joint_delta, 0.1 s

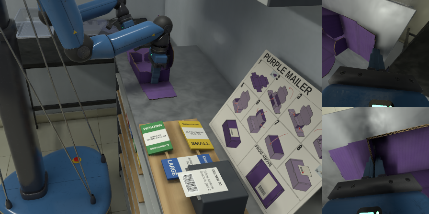R joints -17 8 93 2 -108 16, 441 -98 16, -11 0 -99, -2 100 0, 7. L joints 19 -9 109 28 -90 -11, 422 227 24, 29 -40 -87, -4 90 -43, 0. Torso joints 750. Base. Camera 170 -1210 637, 22 81 -55, 97 -24 4

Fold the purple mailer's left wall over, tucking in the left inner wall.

R506515454507502495499 L566507455627496462500 T499 B500500500
